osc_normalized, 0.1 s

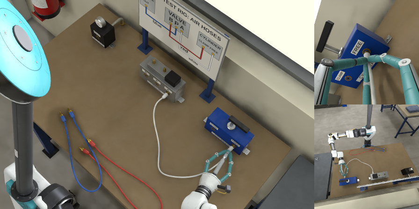R 719 -424 55, 97 15 -21, -21 -3 -98, 2, tips 0 -4 197, 8 4 199, -8 5 198. Base. Camera 83 -546 1556, 36 28 -89, 66 -75 3

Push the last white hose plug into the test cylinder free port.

[0.007, 0.001, 0.000, 0.000, 0.000, 0.000, 1.00, 0.000, 0.000, 0.000, 0.000, 0.000, 0.000, 0.000, 0.000, 0.000, 0.000, 0.000, 0.000]
